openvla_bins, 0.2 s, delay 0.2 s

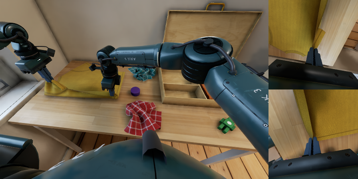R -116 18 524, -8 69 72, 11 -71 69, 3. L -421 -52 495, 1 69 72, -11 72 -69, 3. Base. Head 8 46. Camera 1175, 0 -70 -72

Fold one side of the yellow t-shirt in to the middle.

129 124 133 130 125 131 0 130 117 147 128 128 128 0 128 128 128 128 128
